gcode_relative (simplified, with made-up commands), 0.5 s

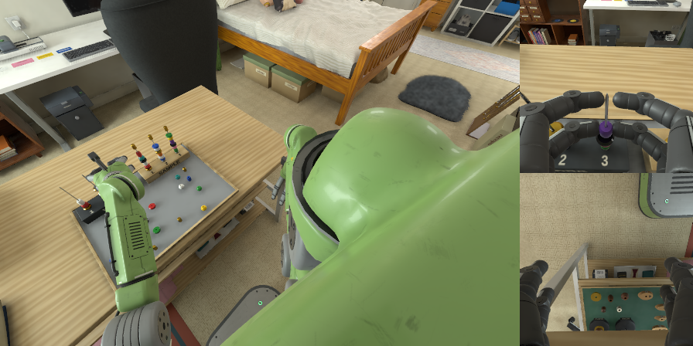R 286 -450 -5, 0 0 -100, 1 100 0, 126, tips 18 -74 147, 18 74 147, -18 74 147, -18 -74 147. L 730 -29 117, 89 -1 -46, -1 -100 -1, 7, tips 18 13 129, 18 -10 129, -18 -13 130, -18 13 130. Base. Camera 83 -56 668, 40 -44 -81, -74 -68 0

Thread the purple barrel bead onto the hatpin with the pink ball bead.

T2 G91 G1 X-5.0 Y-0.3 Z-1.1 A0.0 B0.0 C0.0 S8.5
T2 M100 (thumb) 0.0 1.6 0.5
T2 M100 (index) 0.0 -1.4 0.6
T2 M100 (middle) 0.0 -1.7 0.3
T2 M100 (ring) 0.0 2.1 0.3
